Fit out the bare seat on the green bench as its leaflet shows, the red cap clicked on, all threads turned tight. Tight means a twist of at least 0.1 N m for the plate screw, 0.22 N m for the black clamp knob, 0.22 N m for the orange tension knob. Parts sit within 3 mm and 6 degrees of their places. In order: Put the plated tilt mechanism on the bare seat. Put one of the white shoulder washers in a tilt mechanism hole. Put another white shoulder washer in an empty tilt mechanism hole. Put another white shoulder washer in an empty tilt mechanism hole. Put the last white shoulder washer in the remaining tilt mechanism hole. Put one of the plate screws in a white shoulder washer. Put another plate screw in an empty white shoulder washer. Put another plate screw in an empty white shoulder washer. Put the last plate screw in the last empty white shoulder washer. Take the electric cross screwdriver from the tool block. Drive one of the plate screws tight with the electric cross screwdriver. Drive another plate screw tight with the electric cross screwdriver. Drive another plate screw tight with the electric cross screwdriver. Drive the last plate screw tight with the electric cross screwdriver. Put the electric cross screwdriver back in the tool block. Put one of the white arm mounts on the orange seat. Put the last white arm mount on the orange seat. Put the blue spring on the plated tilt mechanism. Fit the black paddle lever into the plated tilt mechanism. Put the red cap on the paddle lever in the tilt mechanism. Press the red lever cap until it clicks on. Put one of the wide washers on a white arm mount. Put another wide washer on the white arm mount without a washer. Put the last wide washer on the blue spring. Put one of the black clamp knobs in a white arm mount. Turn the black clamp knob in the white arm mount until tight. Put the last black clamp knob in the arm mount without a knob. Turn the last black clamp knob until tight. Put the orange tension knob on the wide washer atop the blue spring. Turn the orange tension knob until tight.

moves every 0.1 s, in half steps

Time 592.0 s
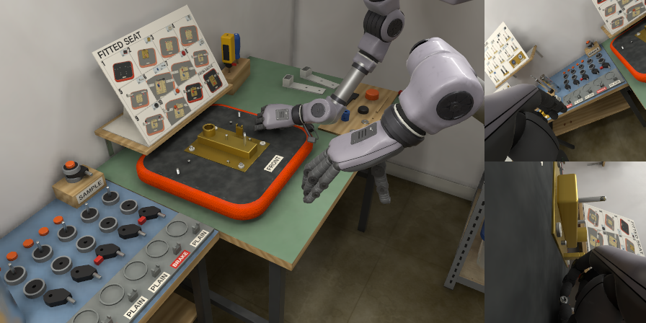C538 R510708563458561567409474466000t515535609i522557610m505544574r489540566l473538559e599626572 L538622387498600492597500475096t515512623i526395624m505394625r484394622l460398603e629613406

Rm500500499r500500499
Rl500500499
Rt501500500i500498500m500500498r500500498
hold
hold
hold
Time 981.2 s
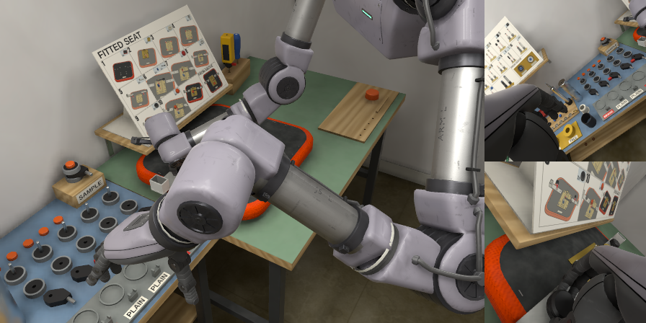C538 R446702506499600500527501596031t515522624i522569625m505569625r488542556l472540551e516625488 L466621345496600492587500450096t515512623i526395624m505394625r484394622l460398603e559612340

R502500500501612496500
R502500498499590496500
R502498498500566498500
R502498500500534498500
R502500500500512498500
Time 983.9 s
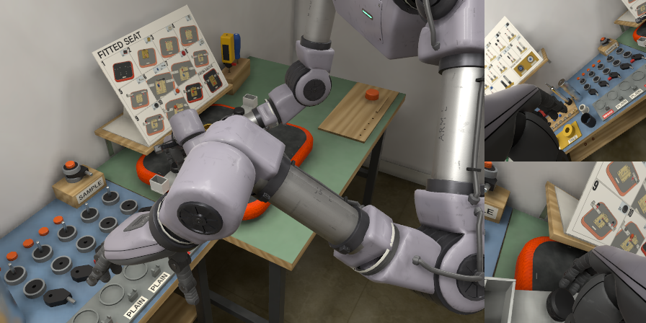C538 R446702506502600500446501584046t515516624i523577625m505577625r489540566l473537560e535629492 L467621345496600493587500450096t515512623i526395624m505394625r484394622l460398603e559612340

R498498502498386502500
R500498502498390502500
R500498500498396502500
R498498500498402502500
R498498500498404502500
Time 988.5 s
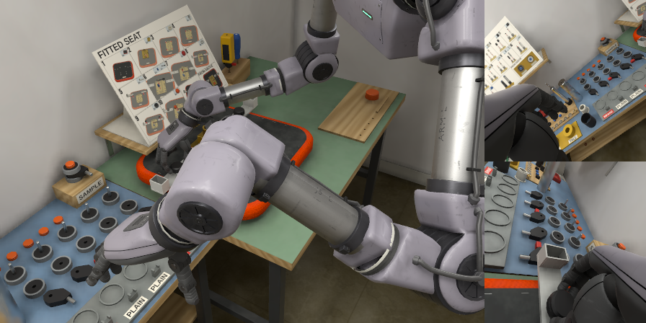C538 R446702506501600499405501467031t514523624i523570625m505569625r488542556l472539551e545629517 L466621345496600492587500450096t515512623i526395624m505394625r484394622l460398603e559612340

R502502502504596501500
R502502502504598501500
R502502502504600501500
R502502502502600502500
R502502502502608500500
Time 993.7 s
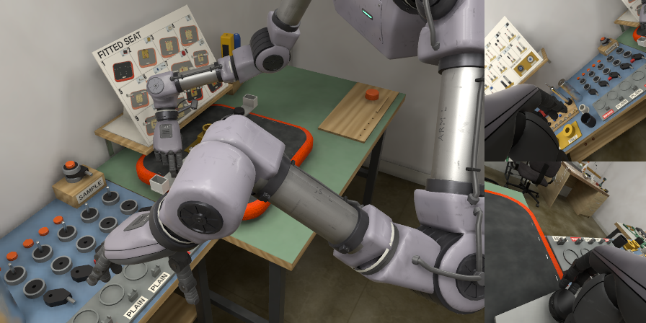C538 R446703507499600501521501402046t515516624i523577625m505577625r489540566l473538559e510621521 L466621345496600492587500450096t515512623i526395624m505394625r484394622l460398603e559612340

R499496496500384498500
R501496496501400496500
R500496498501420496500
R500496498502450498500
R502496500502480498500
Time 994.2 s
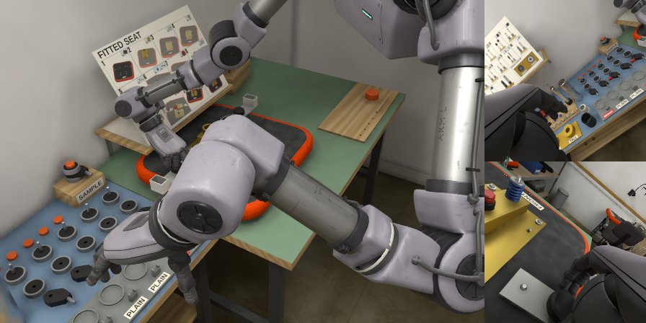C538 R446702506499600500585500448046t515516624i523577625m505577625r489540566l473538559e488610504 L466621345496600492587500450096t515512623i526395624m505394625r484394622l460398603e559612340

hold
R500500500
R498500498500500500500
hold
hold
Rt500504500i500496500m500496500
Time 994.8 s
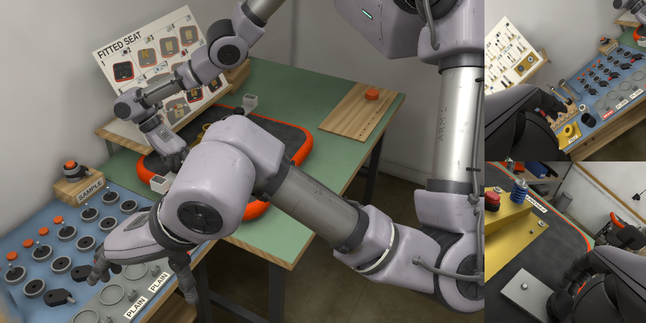C538 R446702506500600500586500449046t515516624i523577625m505577625r489540566l473538559e487609504 L466621345496600492587500450096t515512623i526395624m505394625r484394622l460398603e559612340

Rt500505500i500495500m500495500
Ri500495500m500495500
Rt500504500i500495500m500495500
Rt500499500i500495500m500495500
Ri500495500m500495500
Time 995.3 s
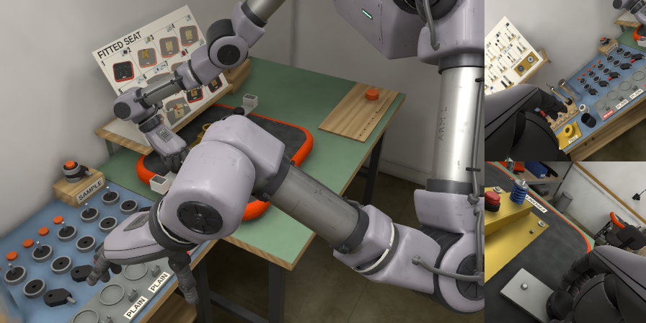C538 R446702506500600500586500449036t515520624i523571626m505570625r489540566l473538559e487609504 L466621345496600492587500450096t515512623i526395624m505394625r484394622l460398603e559612340

Rt500501500i500499500m500500499
Rt501515497i500494498m500496498r500500498l500500499
Rt502527494i499489497m500491497r500500497l500500497
Rt503532490i499484495m500486495
R500500500500516500500r500500497
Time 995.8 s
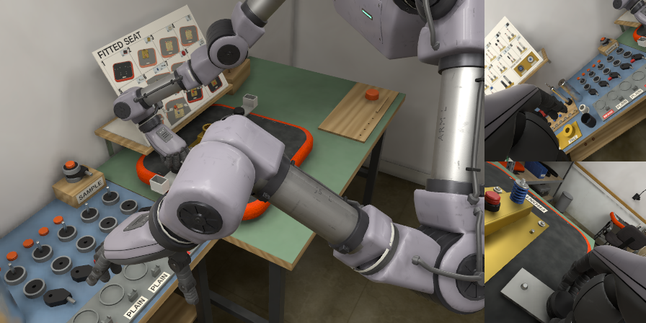C538 R446702506500600500586500449032t514522624i523570625m505569625r489540564l473538557e487609504 L466621345496600492587500450096t515512623i526395624m505394625r484394622l460398603e559612340

R500500500500544500500t504531490i499483495m500485495r500500497l500500498
R500500500500574500500l500500498
R500502500500598500500r500500497l500500498
R500502502500610502500l500501498
R500502502500614502500
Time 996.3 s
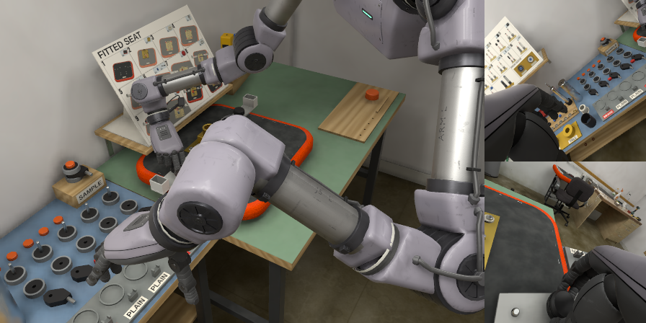C538 R446702506501600502533501406031t514523624i523570625m505568625r489540559l473538554e506620518 L466621345496600493587500450096t515512623i526395624m505394625r484394622l460398603e559612340

R500502502498618502500r500501498l500501498
R500502502498616502500
R500502502500616502500
R500502502500616502500r500501498l500501499
R502502502501614504500
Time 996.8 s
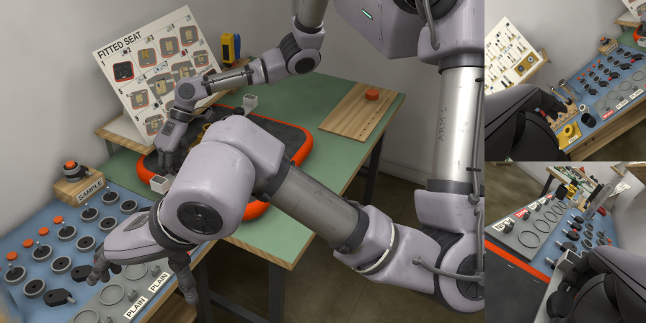C538 R446702506502600501432502427031t514523624i522569625m505568625r488541557l472539552e536627525 L466621345496600493587500450096t515512623i526395624m505394625r484394622l460398603e559612340

R503502504501606504500
R503502504502600502500
R502502502502596502500
R502502502502598502500
R502502502504598499500
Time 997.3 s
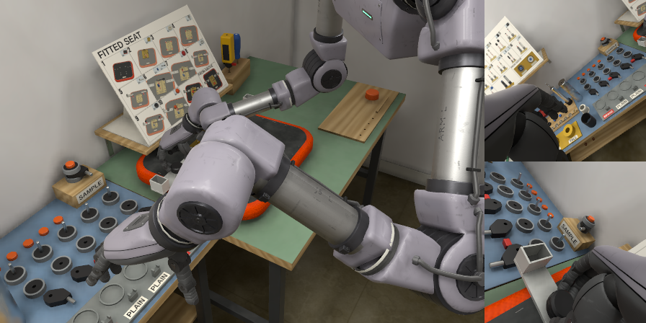C538 R446702506500600499401501512031t515523624i523570625m505568625r488542556l472540551e547630507 L466621345496600492587500450096t515512623i526395624m505394625r484394622l460398603e559612340

R502502502504598499500
R502502502504604499500
R502502502502610500500
R502502500502614500500
R502502500502616500500
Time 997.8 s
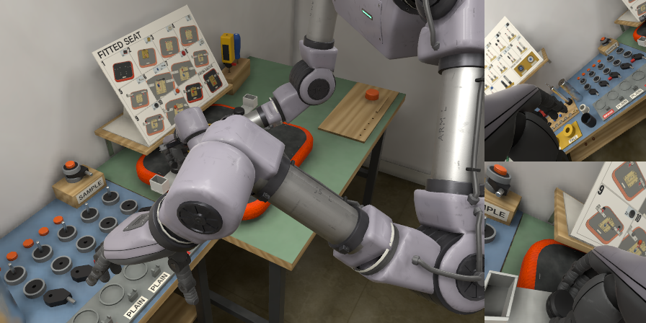C538 R446702506500600499455501589031t515522624i523570625m505568625r488542556l472540551e535629492 L466621345496600492587500450096t515512623i526395624m505394625r484394622l460398603e559612340

R502502500502616500500
R502502500502616498500
R502502500500616498500
R502502500500614498500
R502500500499598496500
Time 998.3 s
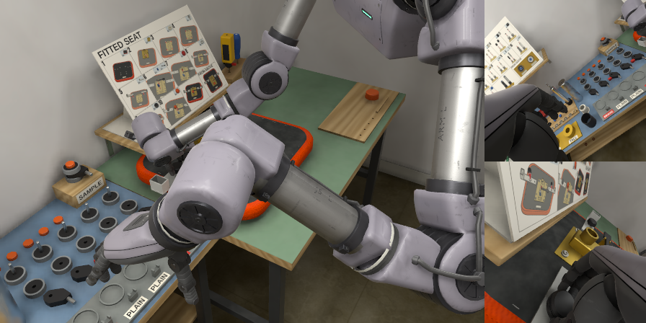C538 R446703506499600501557500582031t514522624i522569625m505568625r488542556l472540551e506620487 L466621345496600492587500450096t515512623i526395624m505394625r484394622l460398603e559612340

R502500500499576496500
R502500500500548498500
hold
hold
Rt504530491i499484496m500486495r500501500
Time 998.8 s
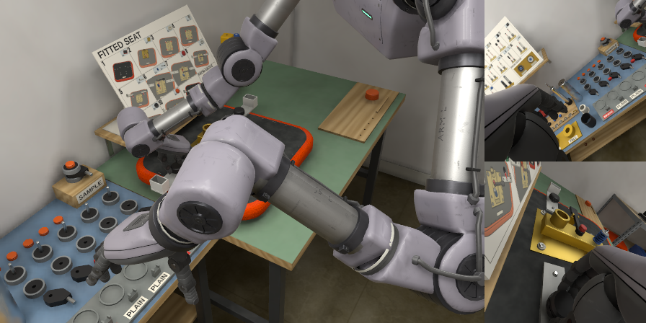C538 R446702506500600501584499555031t514522624i522569625m505568625r488543556l472540551e494614489 L466621345496600492587500450096t515512623i526395624m505394625r484394622l460398603e559612340

Rt502515497i499492499m500493498
Rt500499500i500500499m500499500r500499500
Ri500501500m500501500r500499500
R502500500500502500500
R500500500t500501500i500501500m500501500
Rt500500499i500501500m500502500
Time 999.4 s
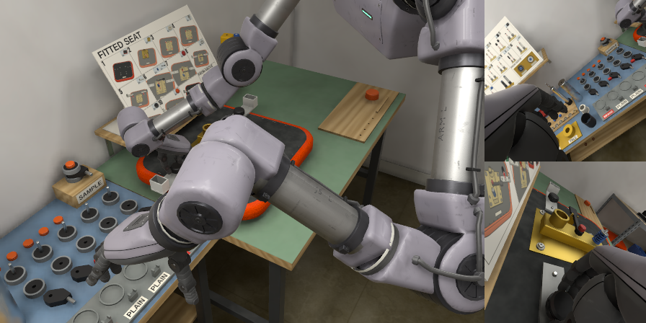C538 R446702506500600501584499554036t514519625i523571625m505570625r488542556l472540551e494614489 L466621345496600492587500450096t515512623i526395624m505394625r484394622l460398603e559612340

Rt500496500i500505500m500506500r500500501l500500501
Rt500495500i501507500m500507500r500499505l500499504
Ri500505500r500498506l501498505
Rt501499500r500498506l501498506
Rt501501500r500500505
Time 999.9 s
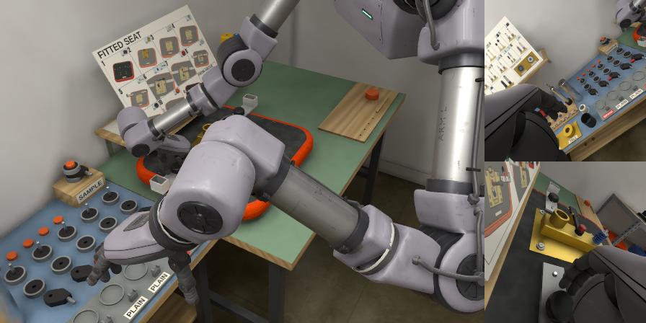C538 R447702506500600501584499554047t515515624i523577625m505577625r489540562l473538557e494614489 L466621345496600492587500450096t515512623i526395624m505394625r484394622l460398603e559612340

Rr500500504l500500503
R500500500500482500500
R500500500498456500500l500500501
R502504498498428500500
R502502500500402500500
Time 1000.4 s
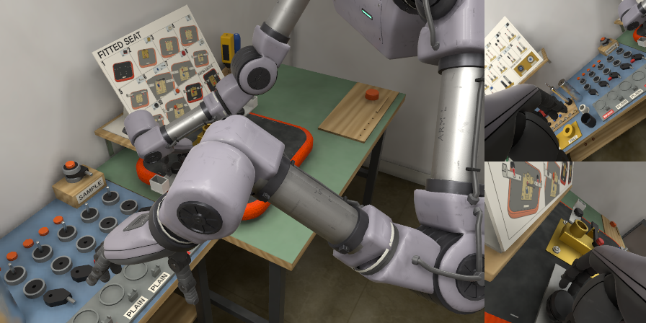C538 R446703506500600500557500582046t515516624i523577625m505577625r489540566l473538559e503619488 L466621345496600492587500450096t515512623i526395624m505394625r484394622l460398603e559612340

R502500500500390500500
R502502500500384500500
R500502500500386502500
R500500500500384502500
R500500502500386502500
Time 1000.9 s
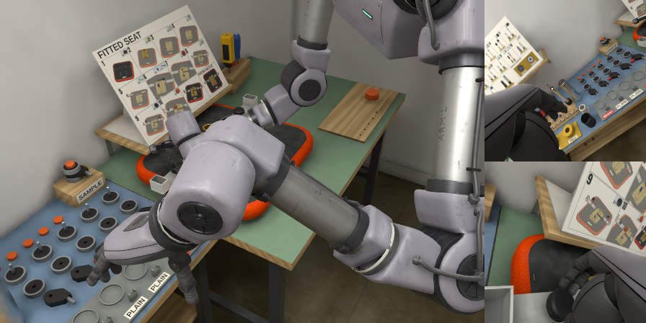C538 R446703506502600500455501589046t515516624i523577625m505577625r489540566l473538560e532629491 L467621345496600493587500450096t515512623i526395624m505394625r484394622l460398603e559612340

R500500502498384502500
R500498500498388502500
R500498500498394502500
R498498500498400502500
R498498502498400502500
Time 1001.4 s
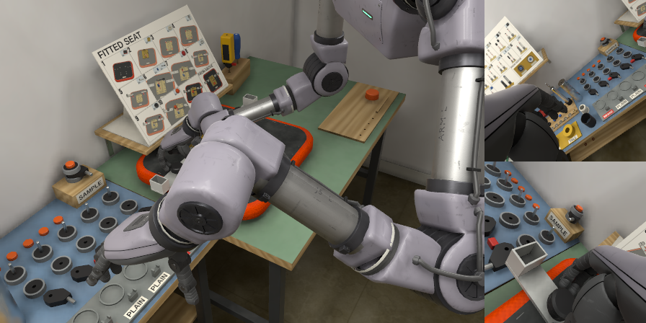C538 R446703506501600501401501512046t515516624i523577625m505577625r489540566l473538560e547630505 L466621345496600493587500450096t515512623i526395624m505394625r484394622l460398603e559612340

R498500502498402500500
R498500500498400500500
R498498498496398501500
R498496498496394499500
R498496498498390498500
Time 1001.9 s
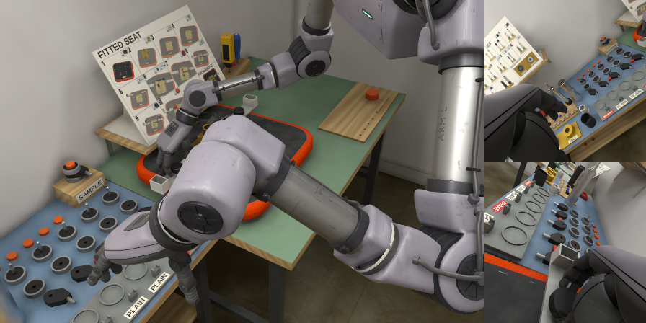C538 R447703506500600502432502427046t515516624i523577625m505577625r489540566l473538560e539628523 L467621345496600492587500450096t515512623i526395624m505394625r484394622l460398603e559612340

R498496498498384498500
R498498500495384497500
R498498500495382497500
R496496499498382498500
R499496496500382498500
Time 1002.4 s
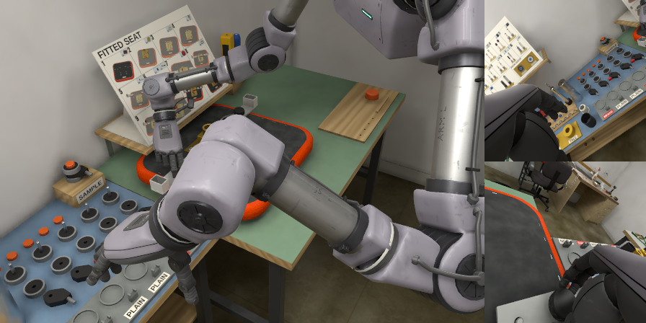C538 R446703506498600501531501405046t515516624i523577625m505577625r489540566l473538560e511622521 L466621345496600492587500450096t515512623i526395624m505394625r484394622l460398603e559612340

R499498496499382496500
R500496498499398496500
R500494498501420496500
R504498499502450498500
R502498498502478498500
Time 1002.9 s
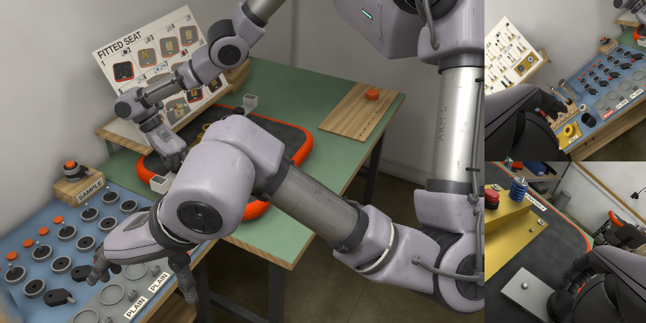C538 R446703506499600500586500449046t515516624i523577625m505577625r489540566l473538560e488609504 L466621345496600492587500450096t515512623i526395624m505394625r484394622l460398603e559612340

R502498500
hold
hold
Rm500499500
Rt500504500i500496500m500496500
Rt500505500i500495500m500495500
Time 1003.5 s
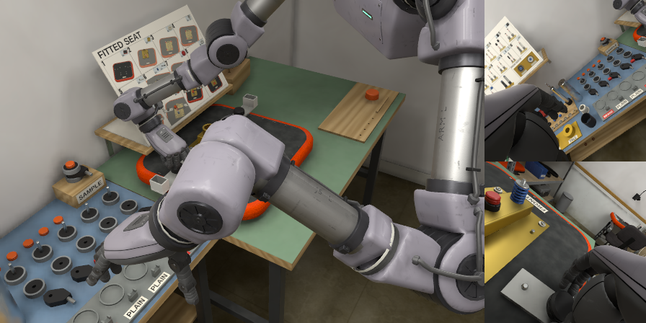C538 R446702506500600500586500449042t515518624i523575625m505574625r489540566l473538560e487609503 L466621345496600492587500450096t515512623i526395624m505394625r484394622l460398603e559612340

Rt500505500i500495500m500495500
Rt500504500i500495500m500495500
Rt500499500i500495500m500495500
Ri500495500m500495500
Rt500508499i500497500m500497499
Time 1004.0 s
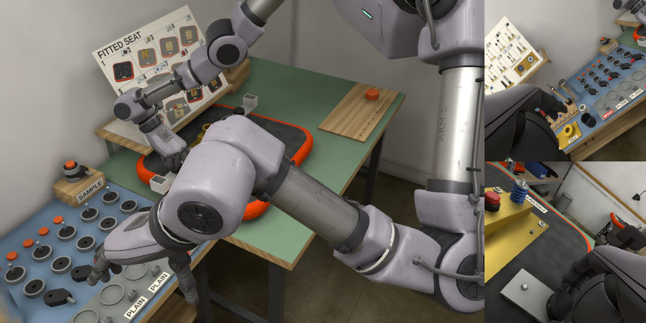C538 R447702506500600500586500449035t515518625i522569626m505568626r489540566l473538560e487609503 L467621345496600492587500450096t515512623i526395624m505394625r484394622l460398603e559612340

Rt501521495i499493498m500493497r500501498l500500498
Rt503532491i499488496m500488495r500500497
Rt503532489i499486495m500486494r500500497l500500497
R500500500500518500500t504532490i499484496m500485494r500500497
R500500500500544500500r500500497l500500498
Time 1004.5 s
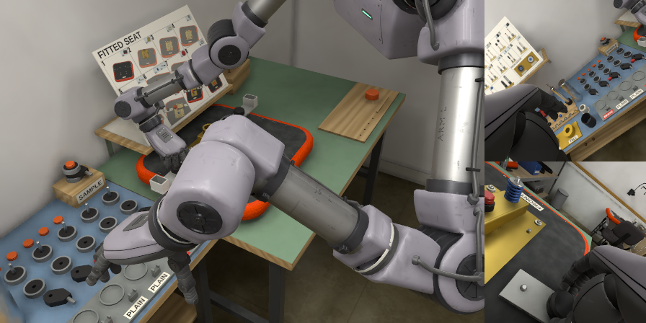C538 R446702506500600501581500442031t514522624i522569625m505568625r489540562l473538556e488610504 L466621345496600492587500450096t515512623i526395624m505394625r484394622l460398603e559612340

R500500500500572500500i499484496r500500497l500500498
R500502502500598502500r500501497l500500498
R500502502500612502500
R500502502498614502500r500501498l500501498
R500502502498618502500
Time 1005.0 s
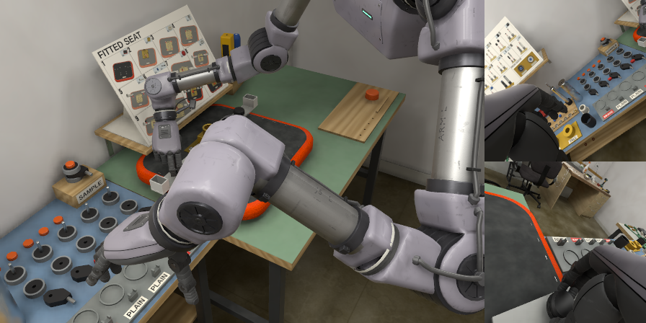C538 R446703506501600501501501400031t514523624i522569625m505568625r488541558l473538553e512622521 L466621345496600493587500450096t515512623i526395624m505394625r484394622l460398603e559612340

R500502502498618502500r500501498l500501498
R500502502500616502500
R501502504500614502500
R503502504501612504500r500501499l500501499
R503502504501608504500
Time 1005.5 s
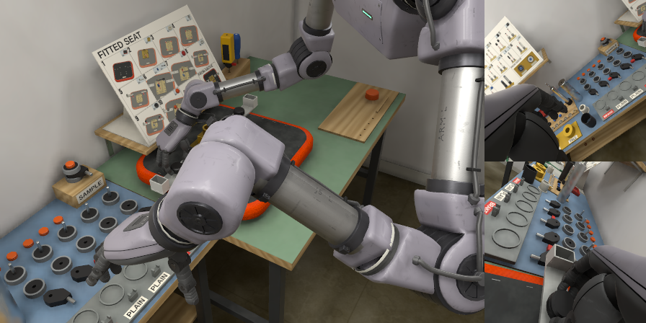C538 R446703506501600500414501449031t515523624i523570626m505568625r488543556l472539552e540628522 L466621345496600493587500450096t515512623i526395624m505394625r484394622l460398603e559612340

R502502502502602502500
R502502502502600502500
R502502502504596501500
R502502502504598499500
R502502502502600500500
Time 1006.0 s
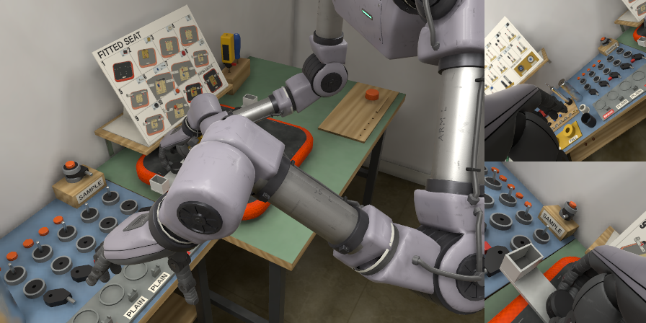C538 R446703506501600499408501538031t515523624i523570626m505568625r488543555l472540551e547630504 L466621345496600492587500450096t515512623i526395624m505394625r484394622l460398603e559612340

R502502502502606502500
R502502502504610499500
R502502500504614497500
R502502500502614498500
R502502500502616500500
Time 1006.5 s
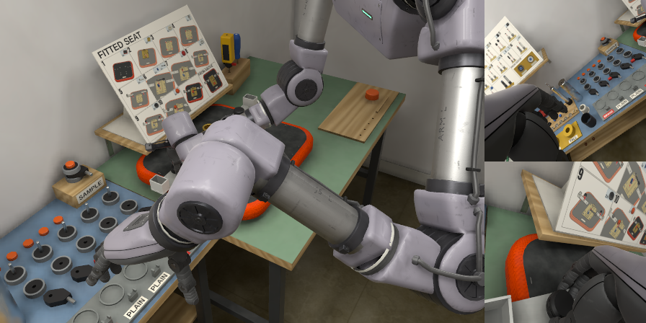C538 R446703506499600499485501599031t515523624i522570626m505568625r488543555l472540551e530628490 L466621345496600492587500450096t515512623i526395624m505394625r484394622l460398603e559612340

R502502500502614498500
R502502500502616498500
R502502500500616498500
R502500500500602498500
R502500500499578496500
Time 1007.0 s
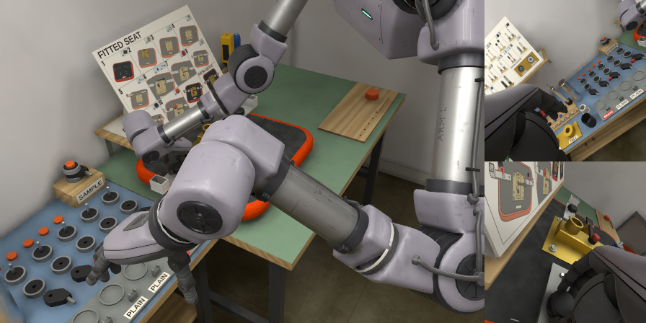C538 R446703506499600501575500566031t515523624i522570626m505568625r488543555l472540551e501618488 L466621345496600492587500450096t515512623i526395624m505394625r484394622l460398603e559612340

R502500500497550496500
R502500502498520498500
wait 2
Rt504530490m500486495
Rt502515497i499492498m500493498
Rt500499500i500501500m500499500
R502500500500500500500m500501500
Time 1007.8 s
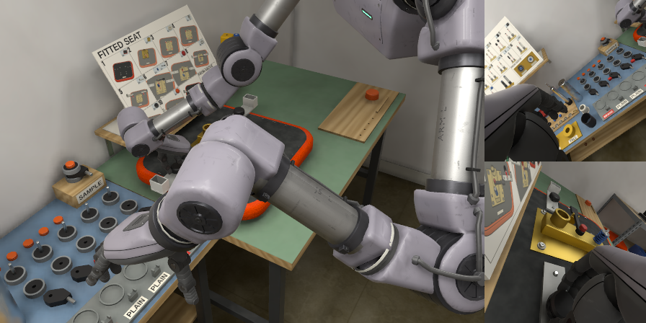C538 R446703506500600500584500555033t515521625i523570626m505568625r488543555l472540551e494614489 L466621345496600492587500450096t515512623i526395624m505394625r484394622l460398603e559612340

Ri500501500
Rt500501500i500501500m500501500
Rt500500499i500502500m500502500
Rt500496500i500505500m500505500r500499501l500500501
Rt500495500i501506500m500507500r500499505l500499504
Rt500496500r500497506l501498505
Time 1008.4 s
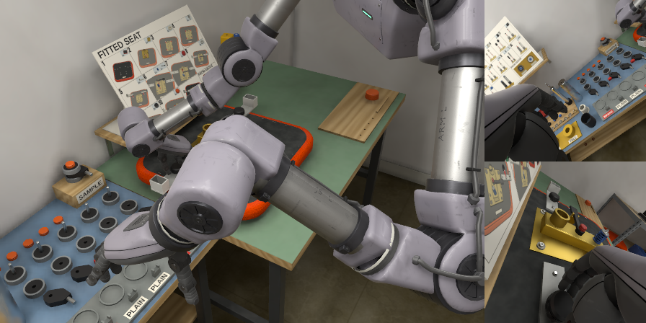C538 R447703506500600500584500555043t515516624i523575626m505574626r488542557l472539553e494614489 L466621345496600492587500450096t515512623i526395624m505394625r484394622l460398603e559612340

Rt500499500r500498507l500498506
Rt500501500r500499505
Rr500500504l500500503
R500500500500484500500
R500500500500458500500
